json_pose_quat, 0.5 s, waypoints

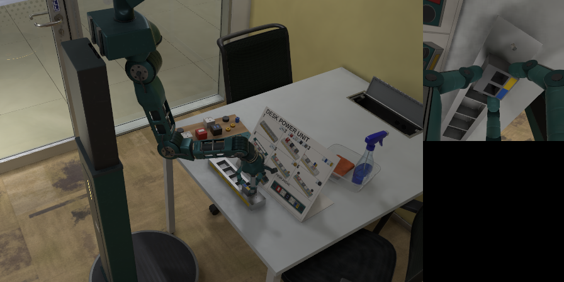R 422 -209 68, 0 -1 -100, -100 -6 0, 42, tips 0 -24 150, 27 15 151, -28 16 151. Base. Camera -359 -1269 1323, 38 69 -62, 88 -47 2
{"arm": {"position": [0.422, -0.209, 0.068], "rotation": [0.006, 0.728, -0.686, 0.004], "gripper": 0.042, "thumb": [0.000, -0.024, 0.150], "index": [0.027, 0.015, 0.151], "middle": [-0.028, 0.016, 0.151]}, "base": [0.000, 0.000, 0.000]}

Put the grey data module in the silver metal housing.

{"arm": {"position": [0.422, -0.210, 0.056], "rotation": [0.007, 0.728, -0.685, 0.002], "gripper": 0.027, "thumb": [0.000, -0.009, 0.143], "index": [-0.011, 0.005, 0.132], "middle": [0.012, 0.004, 0.130]}}
